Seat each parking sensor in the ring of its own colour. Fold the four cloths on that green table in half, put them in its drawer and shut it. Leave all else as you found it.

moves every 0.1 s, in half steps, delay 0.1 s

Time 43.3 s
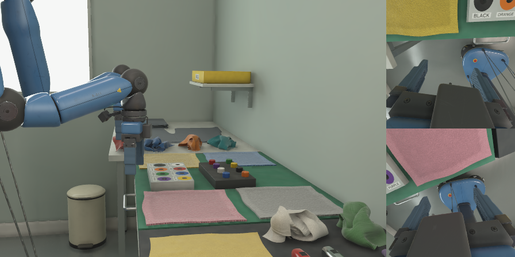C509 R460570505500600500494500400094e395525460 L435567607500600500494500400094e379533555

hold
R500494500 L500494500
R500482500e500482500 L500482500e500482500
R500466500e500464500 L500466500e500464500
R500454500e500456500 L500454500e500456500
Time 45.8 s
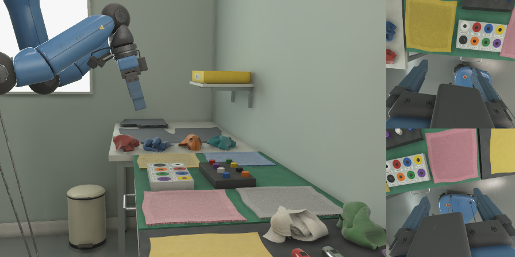C509 R465526506527596507520502402094e391505459 L448525604528596504508502400094e381511557

R514430505504478475500 L536434491500488477500
R511434504503480478500 L534440492500488477500
R505460504502488486500 L522462496499492486500
hold
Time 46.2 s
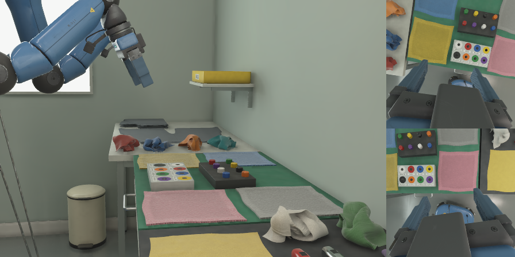C509 R467511507541590515534500406094e391505459 L456512602542590508518500402094e384511559

hold
R500500500
L500500500
B503500502
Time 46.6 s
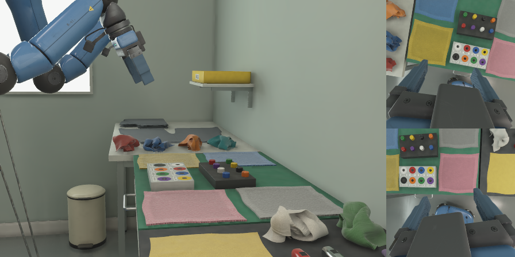C509 R467511507542590515535500406094e391505459 L456511603543590507518500402094e385510559

B509501507
L502500499 B515502512
B520502516
B525503519
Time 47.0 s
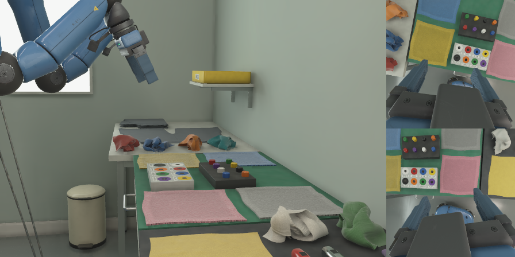C509 R471511510541590517537500407094e395505461 L457511605543590509520500402094e387510560

B530504523
R503500500 B533504525
B534504527
B535504528
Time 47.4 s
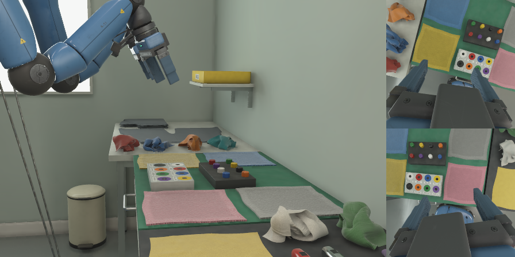C509 R484511520540590519544500410094e410505465 L463511614542590512527500404094e395510563

B535504528
B534504527
B532504525
B529503523
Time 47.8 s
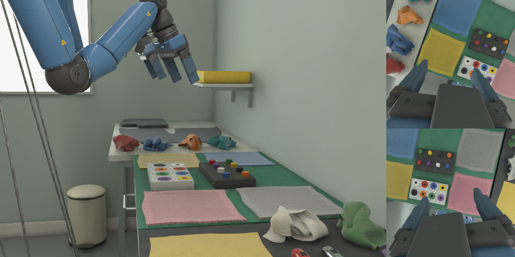C509 R496511533538590523551500414094e427505471 L468511625541590515535500406094e404510568

B525503520
B520502515
L496498498502500499500 B514502511
B508501507
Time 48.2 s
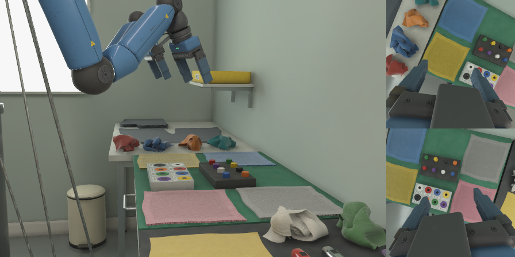C509 R504511542537590525556500417094e440505477 L471511632540590517540500409094e411510573

hold
L494496499
hold
hold
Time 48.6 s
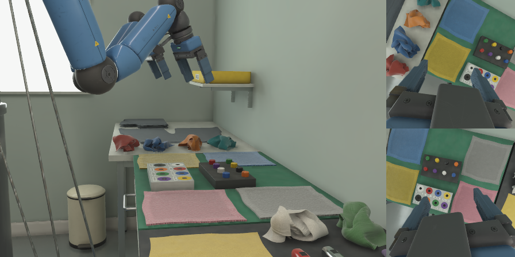C509 R505511543537590525556500417094e442505478 L471511633540590518541500409094e412510573

hold
hold
R502508479500490500500 L508522471498504507500
R498514457500480500500 L513542440497506512500
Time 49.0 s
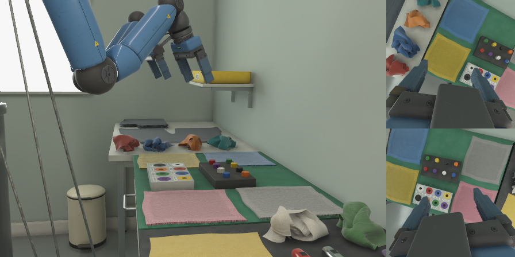C509 R505511542536590525557500418094e442505478 L471512632540590518541500409094e412510573

R497516445502476499500 L512548426495508514500
R498516444502476499500 L514546425495508514500
R499516446502478499500 L513548428495508514500
R500516450500478500500 L513550430495508514500
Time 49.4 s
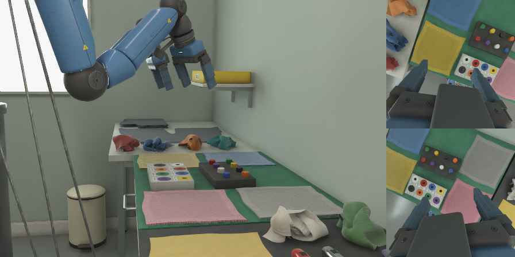C509 R504515531532589532571500429094e439509469 L474522617531594513535501407094e409512565

R500518453500476500500 L514550432495508514500
R499518451500476500500 L515550434495508514500
R499518448502478499500 L514548432495508514500
R498516447502478499500 L515548429495508514500
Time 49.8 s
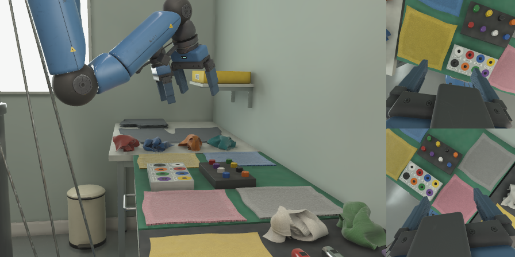C509 R504519520525589538582501443094e435511461 L478534602521597508530502405094e405513560

R498516447500478500500 L515548429495508514500
R501516447500478500500 L513548430495508514500
R499518448500476500500 L515548429494508515500
R499518448499476498500 L516548431494508515500
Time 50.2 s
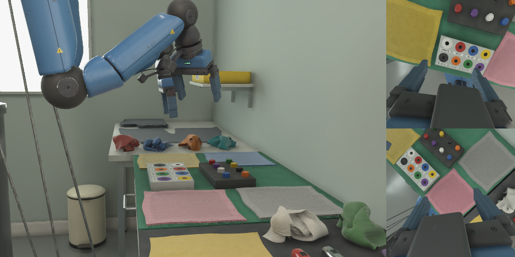C509 R504522508519588543591501458094e431512456 L481544586510599504524502403094e404513558

R499518448499478498500 L514548432495508514500
R500516453500480500500 L513544438494508512500
R498510471500488500500 L509524461496506508500
R500504490500496500500 L502506486
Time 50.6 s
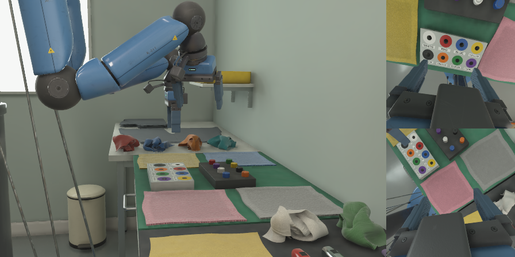C509 R504526498512588545596500474094e429512453 L484554572500600500518500402094e407512558

R499500498
R498498501
hold
hold
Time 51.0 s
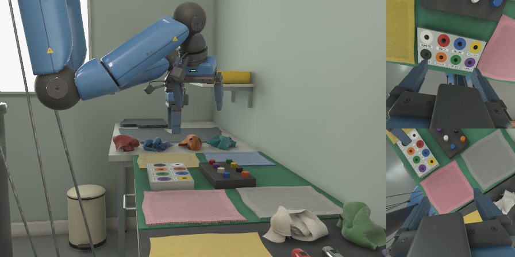C509 R504526497512588545597500474094e429512453 L484555572500600500517500402094e407512558

R500504500 L500504500
R500516500e500516500 L500516500e500516500
R500530500e500534500 L500530500e500534500
R500544500e499542498 L500544500e500542500
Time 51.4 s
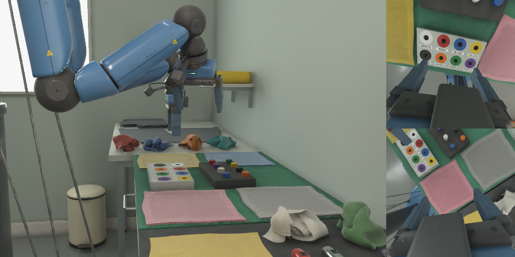C509 R504529497512588545597500474094e429513453 L484557571500600500517500402094e407514558

R500552500e494542499 L500552500e497540500
R500546500e496540498 L500548500e497540500
R500540500e500540500 L500540500e500540500
R500538500e500540500 L500536500e500540500
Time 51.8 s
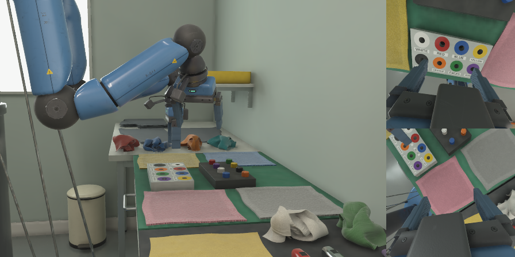C509 R504539497512588545597500474094e428522453 L484568572500600500517500402094e407523558

R499538498e500540500 L500536500e500540500
R499536498e500540500 L500536500e500540500
R500530500e506540501 L500530500e500540500
Re506528501 L500516500e503528500
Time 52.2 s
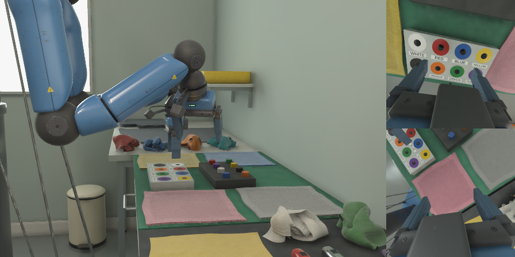C509 R504548497512588545597500474094e428531453 L484576572500600500517500402094e407531558

hold
hold
hold
hold
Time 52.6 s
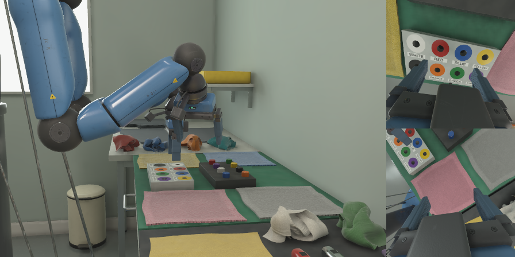C509 R504548497512588545597500474094e429535453 L484577572500600500517500402094e407535558

L536504511500500500488
R500502500 L571506522500500500476
L586506528
L586508528500500500464
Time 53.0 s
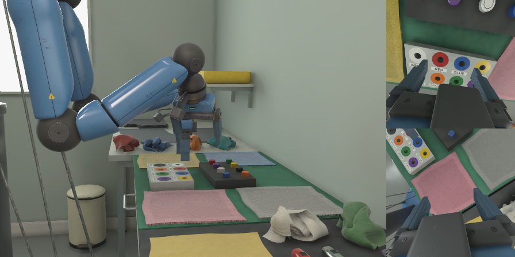C509 R504549497512588545597500474094e429535453 L494578575500600500517500402094e415534560

L585508527
L582506526500498497473
L582506526
L576506525
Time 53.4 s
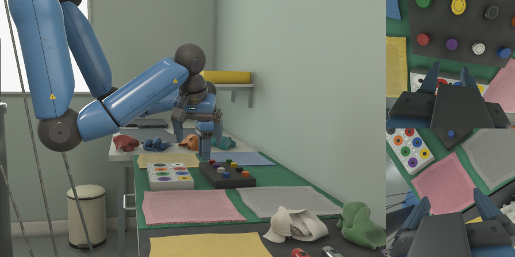C509 R504549497512588545597500474094e429535453 L512580581500600500518500402046e433529564

L548502517
L516500505
hold
R497498500
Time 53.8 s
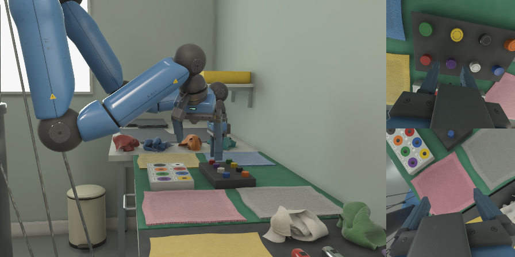C509 R504549497512588545597500474094e429535453 L521581584500600500518500402046e443524566

hold
hold
L500512500
L500522500500500500497
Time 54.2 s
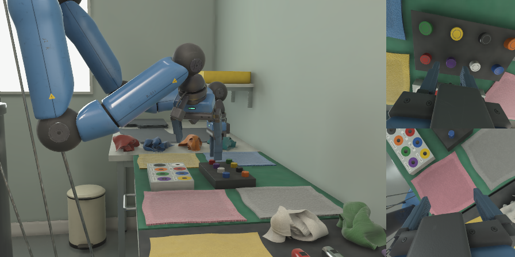C509 R504549497512588545597500474094e429535453 L521581584501600500518500402046e443524566

L499526498
L499524498500500500494
L500522500
L500516500
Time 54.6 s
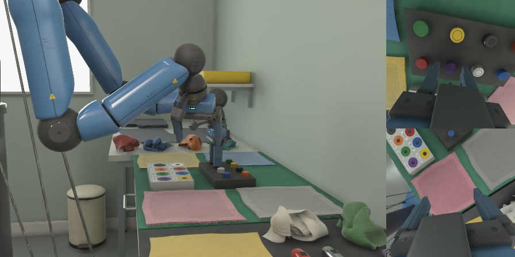C509 R504549497512588545597500474094e429535453 L521587583500600500518500402041e443524566

L500508500
hold
hold
L500500500500500500460
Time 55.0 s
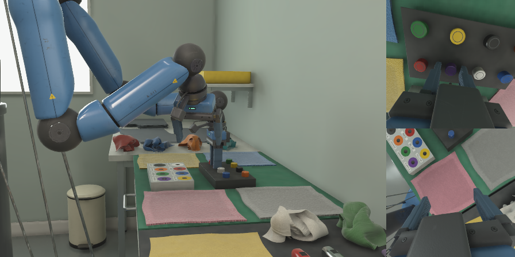C509 R504549497512588545597500474094e429535453 L521588583500600500518500402040e443524566

hold
hold
hold
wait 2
L498484501
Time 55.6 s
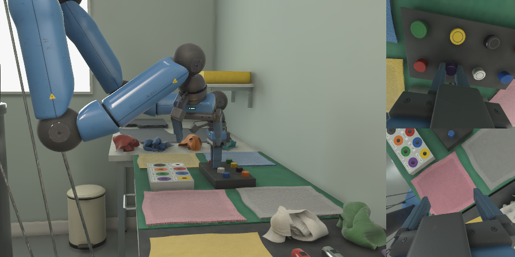C509 R504549497512588545597500474094e429535453 L521588584500600500518500402023e443524566

L498470501
L499466498
L499464498
L494458495
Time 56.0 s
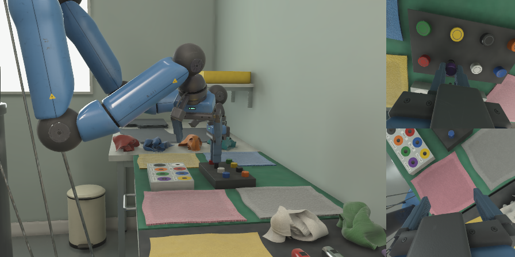C509 R504549497512588545597500474094e429535453 L521582583500600500518500402023e442524566

L483456488
L463472470
L444492455
L436500448
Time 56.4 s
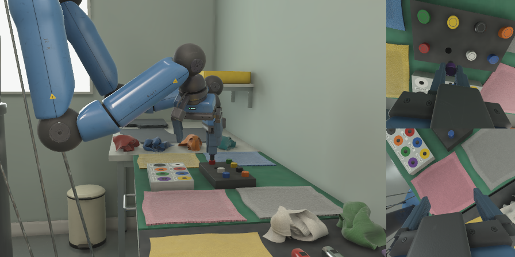C509 R504549497512588545597500474094e429535453 L515575579501600500518500402023e438526565

L436500448
L435500449
L435502449
L437502449
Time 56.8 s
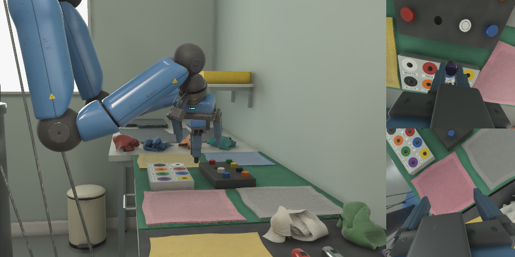C509 R504549497512588545597500474094e429535453 L501575567501600500518500402023e424532560

L437500449
L436500448
L436500448
L436500448
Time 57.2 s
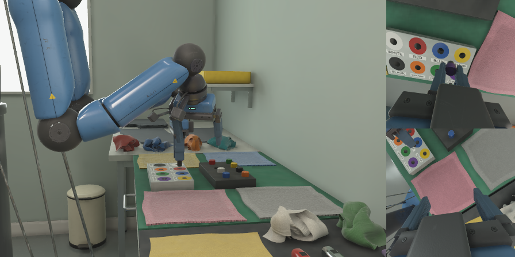C509 R504549497512588545597500474094e429535453 L487575556501600500518500402023e410535557

L441500454
L464500472
L488500491
hold
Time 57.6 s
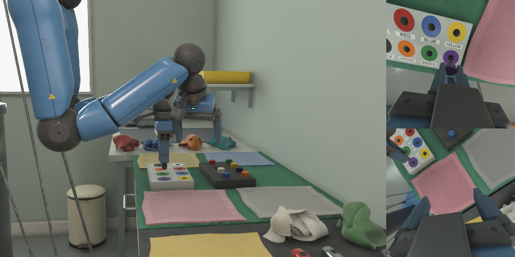C509 R504549497512588545597500474094e429535453 L477575548500600500518500402023e400535557

hold
hold
hold
L499512498
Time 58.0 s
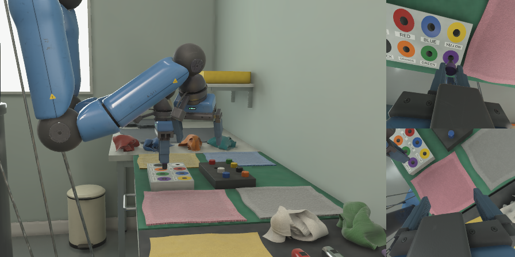C509 R504549497512588545597500474094e429535453 L477575548500600500518500402023e400535557

L499524498
L499530498
L500528500
L498520501
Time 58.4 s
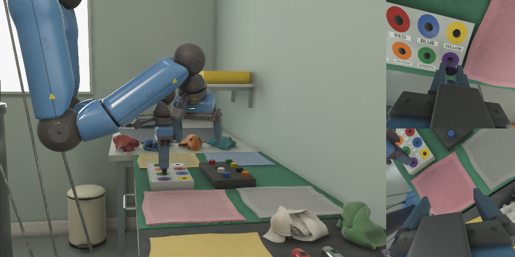C509 R504549497512588545597500474094e429535453 L477581548500600500518500402023e399535557

L498514501
L499512498
L500510500
L500510500
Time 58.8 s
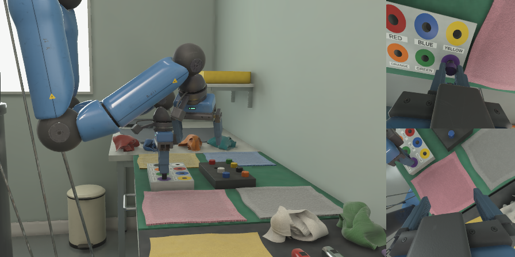C509 R504549497512588545597500474094e429535453 L477584548500600500518500402023e398535557

L500510500
L500510500
L500510500
L500512500
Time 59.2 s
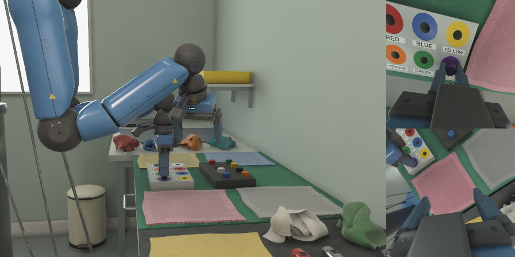C509 R504549497512588545597500474094e429535453 L477586548500600500518500402023e398535557

L500510500
L500506500
hold
hold
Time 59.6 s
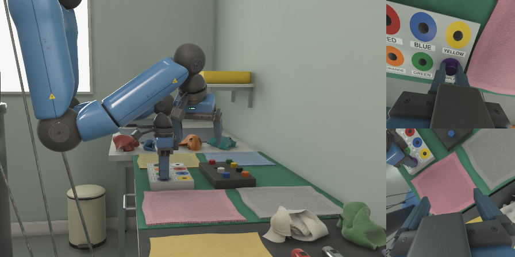C509 R504549497512588545597500474094e429535453 L477588548500600500518500402023e398535557

hold
L500502500
L500504500
L500506500
L500508500
L500510500
L498512501
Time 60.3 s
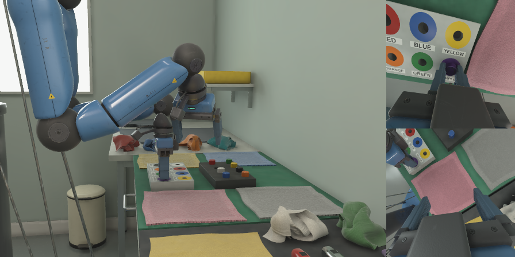C509 R504549497512588545597500474094e429535453 L477588548500600500518500402023e398535557

hold
L498514501
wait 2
L500508500
L500504500
L500498500
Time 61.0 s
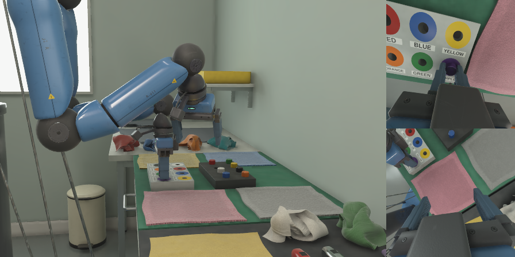C509 R504549497512588545597500474094e429535453 L477588548500600500518500402023e398535557

L498494501
hold
hold
hold
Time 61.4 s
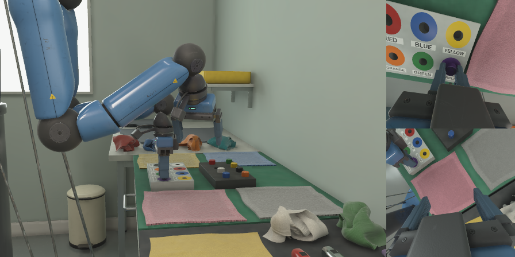C509 R504549497512588545597500474094e429535453 L477588548500600500518500402023e398535557

L502502499
L502506499
L500508500
L500506500
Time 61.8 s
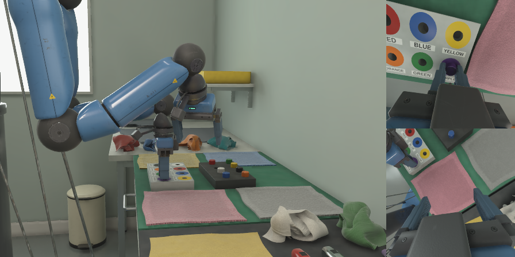C509 R504549497512588545597500474094e429535453 L477588548500600500518500402023e398535557

L500510500
L500514500
L498516501
L498520501
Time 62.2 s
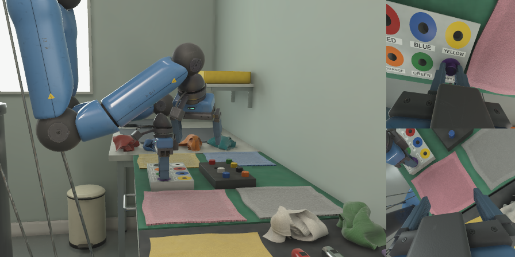C509 R504549497512588545597500474094e429535453 L477588548501600500518500402023e398535557

L498522501
L498526501
hold
hold
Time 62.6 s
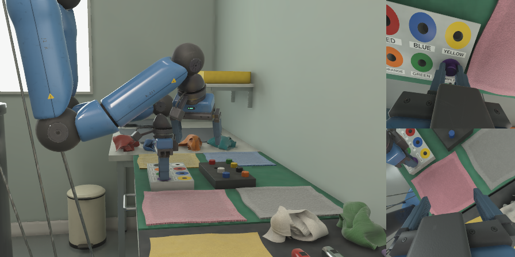C509 R504549497512588545597500474094e429535453 L477589548501600500518500402023e398535557

hold
L497516500
L497512500
L497508500
L497504500
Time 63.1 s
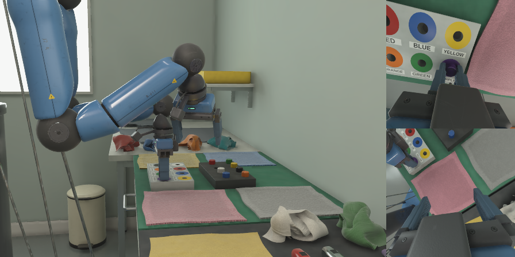C509 R504549497512588545597500474094e429535453 L477589548501600500518500402023e397535557

L497500500
L497496500
hold
L500496500
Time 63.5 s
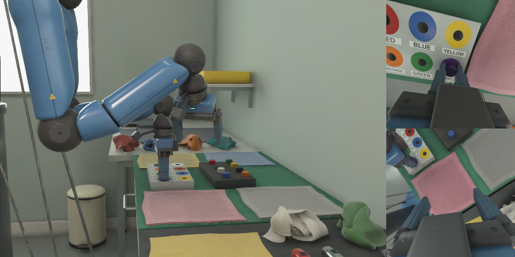C509 R504549497512588545597500474094e429535453 L477589548500600500518500402023e397535557

hold
hold
L500504500
L500508500
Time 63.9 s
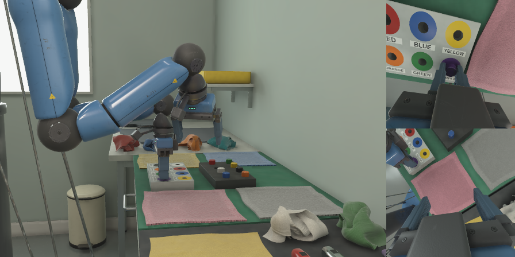C509 R504549497512588545597500474094e429535453 L477588548500600500518500402023e397535557

hold
L500500500
hold
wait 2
L500500500500500500521
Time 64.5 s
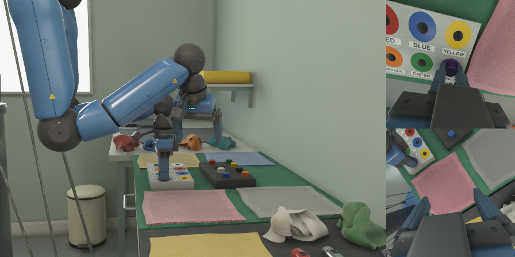C509 R504549497512588545597500474094e429535453 L477589548500600500518500402023e398535557

hold
hold
hold
hold
hold
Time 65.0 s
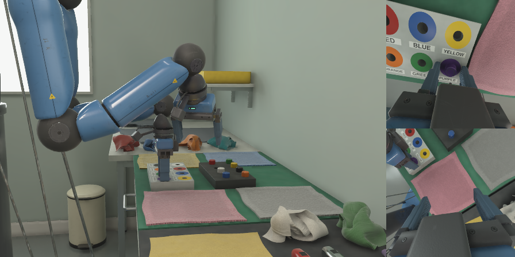C509 R504549497512588545597500474094e429535453 L477589548500600500518500402044e398535557

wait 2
L498486501
L498470501
L500464500
L506466501
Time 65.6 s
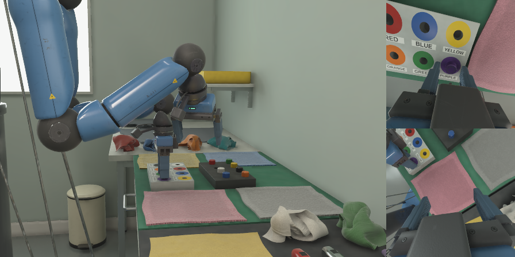C509 R504549497512588545597500474094e429535453 L477586548500600500518500402044e398535557

L532478503
L562492506
L576500508
L577500510
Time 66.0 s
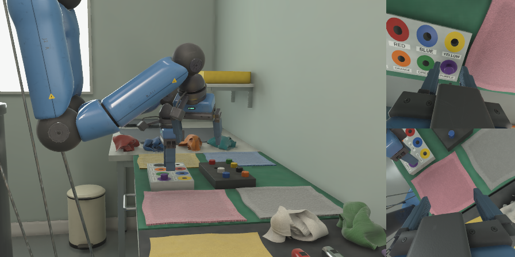C509 R504549497512588545597500474094e429535453 L484581549500600500518500402044e405535556

L577498510
L574498509
L574498509
L574498509
